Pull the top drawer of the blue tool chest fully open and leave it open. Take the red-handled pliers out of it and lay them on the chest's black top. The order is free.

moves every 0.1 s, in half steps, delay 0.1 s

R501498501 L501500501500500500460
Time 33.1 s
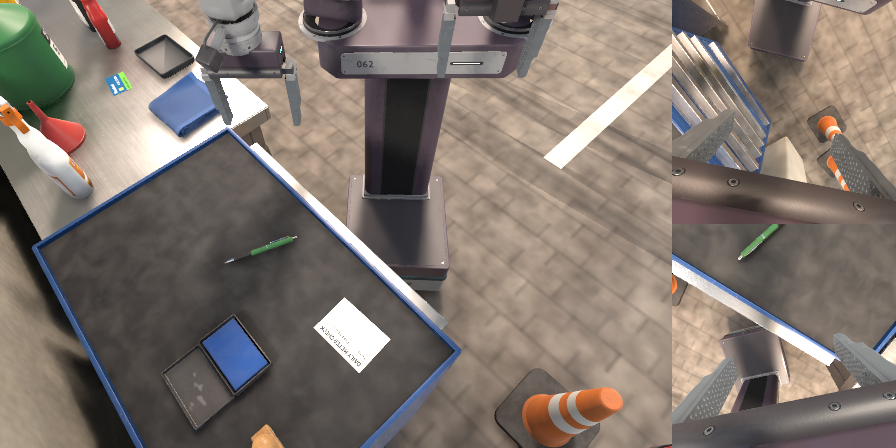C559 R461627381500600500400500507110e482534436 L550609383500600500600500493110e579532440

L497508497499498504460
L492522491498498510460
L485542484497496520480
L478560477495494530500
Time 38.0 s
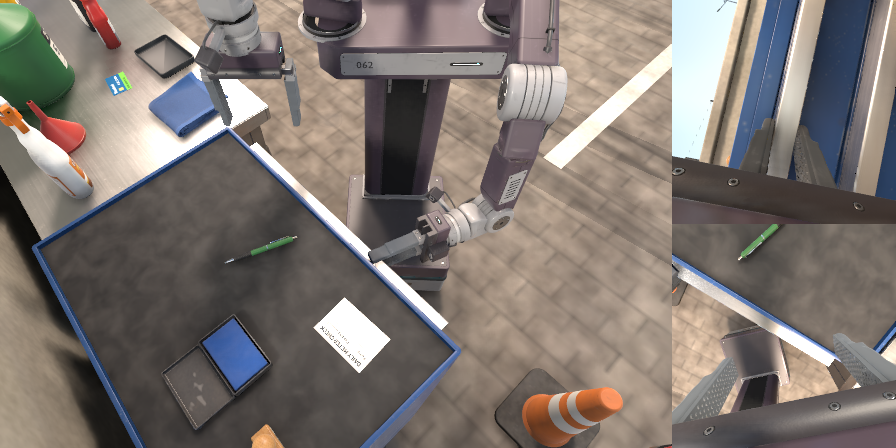C559 R461627380500600500400500507110e483534436 L507680338408500461500600500024e573618381

L553496546
L564496558
R506496506 L572496564
L575496567
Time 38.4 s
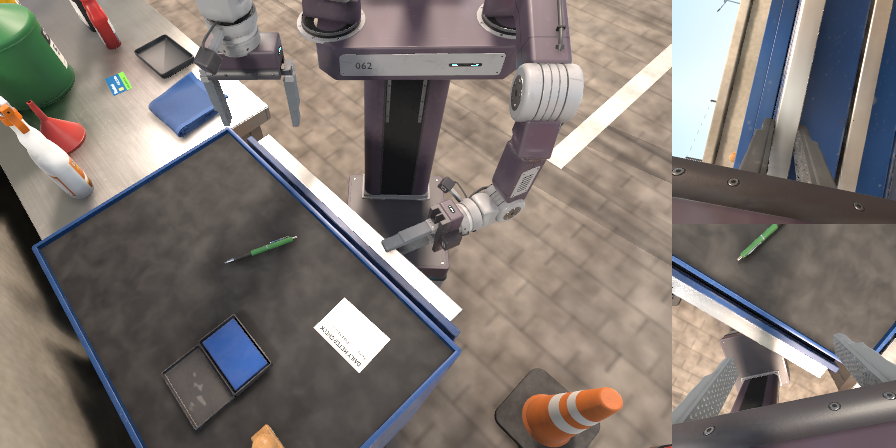C559 R461627381500600500400500506110e483534436 L515680345408500460500600500024e579616380

L578496569
R501500501 L581496569
L583496572
L585496574
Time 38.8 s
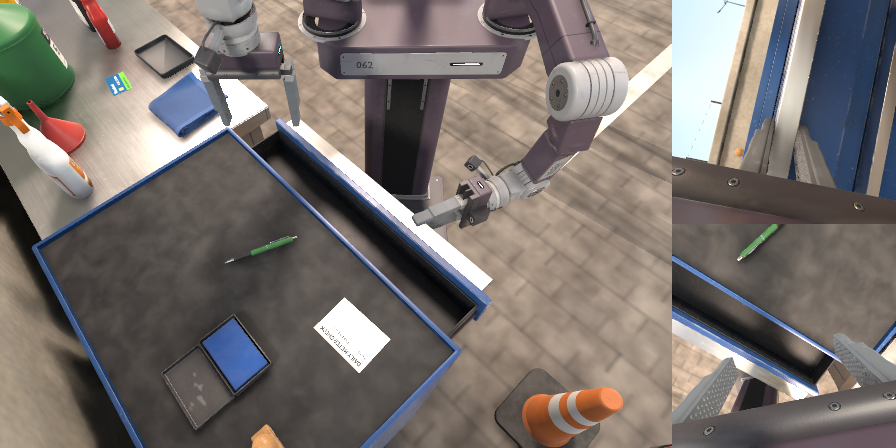C559 R461627381500600500400500507110e482534436 L533680361408500461500600500024e600617382

L585496574
L585496574
L583496572
L582496571
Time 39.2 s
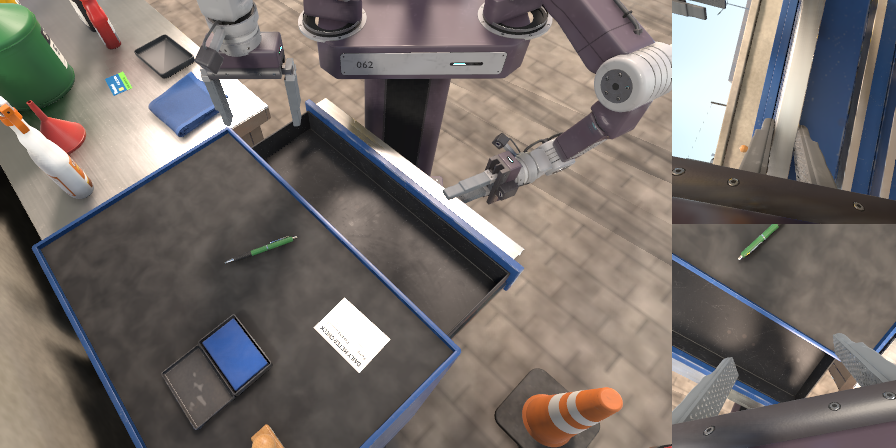C559 R461627381500600500400500507110e482534436 L551680376408500461500600500024e624618393

L579496568499500501500
L575496567
L568496559
L557496551
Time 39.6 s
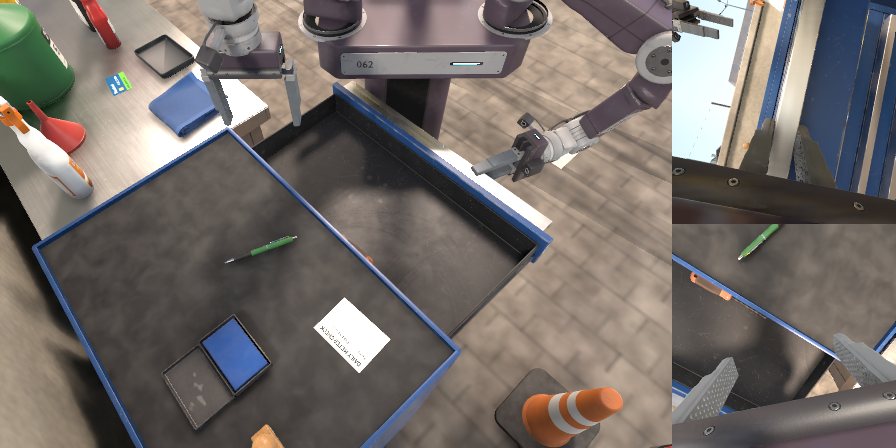C559 R461627381500600500400500507110e482534436 L567680391408500462500600500024e642618411

L545496538
L533496529
L524496519
L515496513
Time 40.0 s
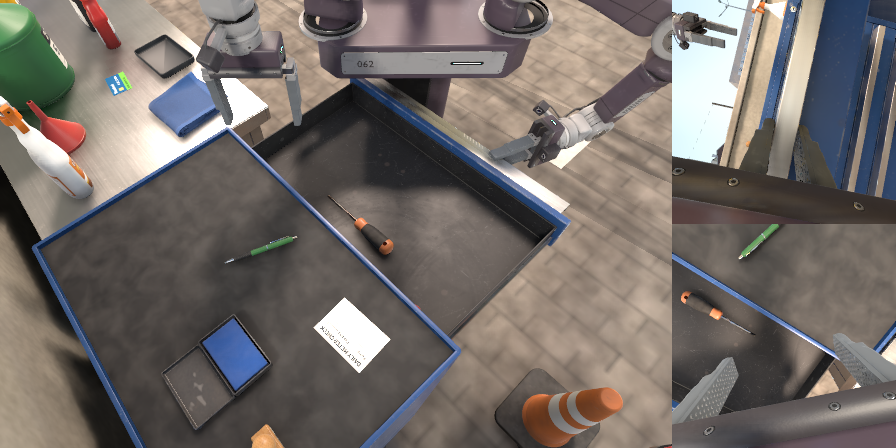C559 R461627381500600500400500507110e482534436 L575680398408500462500600500024e648617421

L511496509
L511496509
hold
hold
